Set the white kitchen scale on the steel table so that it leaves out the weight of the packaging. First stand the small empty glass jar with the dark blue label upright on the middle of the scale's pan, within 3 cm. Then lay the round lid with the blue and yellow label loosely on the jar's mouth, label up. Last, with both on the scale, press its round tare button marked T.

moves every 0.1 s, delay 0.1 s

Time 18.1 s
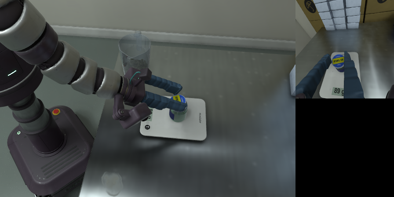C552 R524658364586551505506500400053e431564354

R503500500500500500500
R502501501500500502500
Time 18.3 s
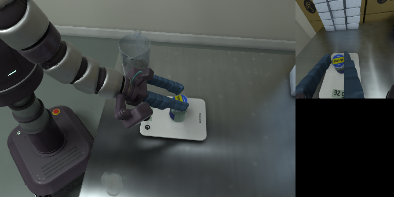C552 R525658363586551505506500400053e432565354

R501502501500500506500
R501503501499500510500
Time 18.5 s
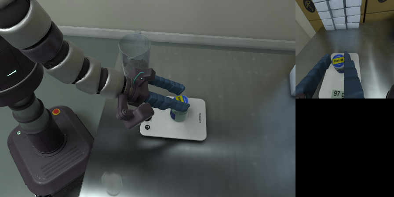C552 R526659364585552505506500400053e433564354

R501503500499500512500
R501502500499501512500
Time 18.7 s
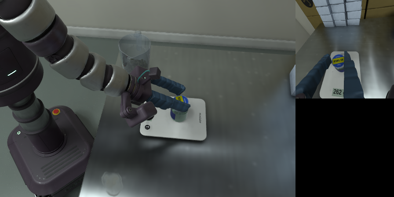C552 R526660364579561506507501400053e437559357

hold
R499499499499501503500
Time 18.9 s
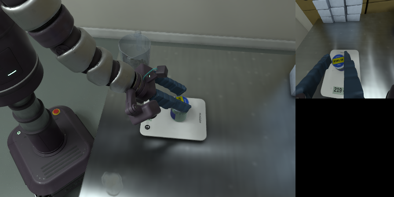C552 R526661364576565505506501400053e439557358

hold
hold
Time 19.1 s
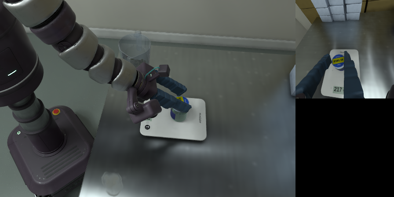C552 R527661364575566504506500400053e440556360

hold
hold
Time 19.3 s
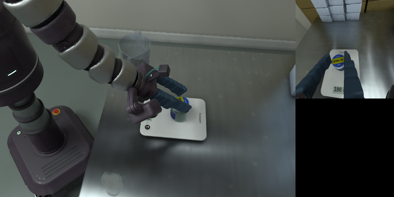C552 R527661364575566504506500400053e440556360

hold
R497499500
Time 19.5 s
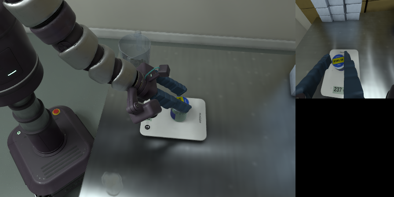C552 R527661364575566504506500400053e440556360

hold
hold
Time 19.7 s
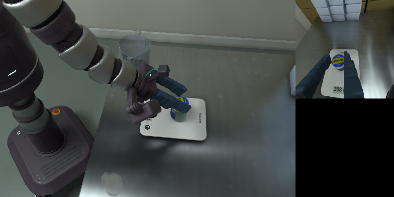C552 R526661364575566504506500400053e439556359

hold
R499499500500500500515
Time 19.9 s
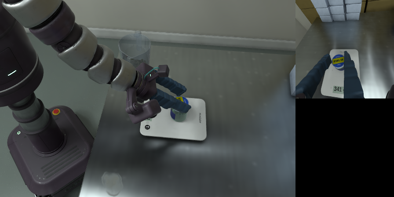C552 R526661364575566504506500400053e440556359

hold
hold
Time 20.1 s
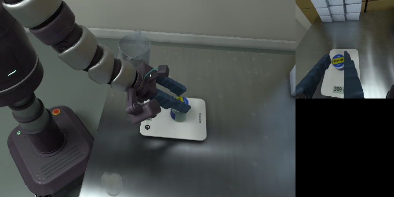C552 R526661364575566505506500400060e440556359

hold
R496496499
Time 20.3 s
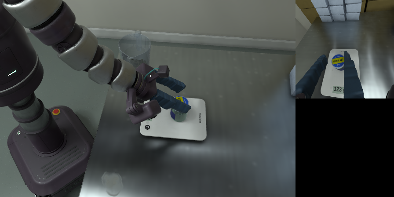C552 R526661364575566505506500400068e440556359

R490494498
R479493495
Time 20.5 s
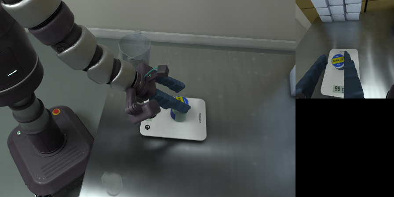C552 R525660363575566504506500400068e439556359

R466492495e463499479
R455496496500501500500e456502475
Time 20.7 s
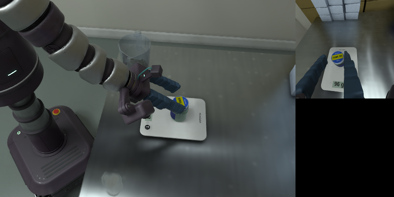C552 R518659362575566503505500400068e429555354

R449504498500503500500e460506475
R449511498501504501500
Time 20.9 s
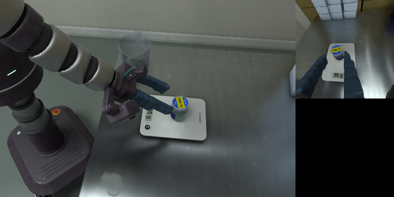C552 R507660361575566500502499400068e420556349

R455512498501503500500
R468509499501502499500
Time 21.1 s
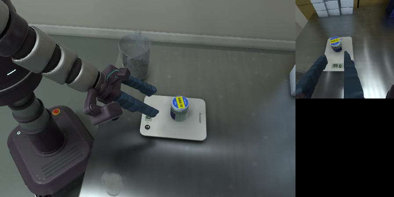C552 R497663360575566497498499400068e415559345

R481505501
R492501500
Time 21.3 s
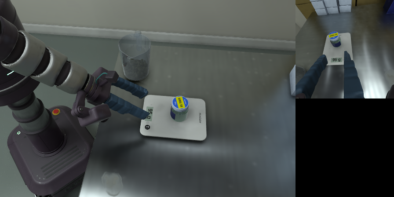C552 R493664360575566497497499400068e413560344

R496500501
hold
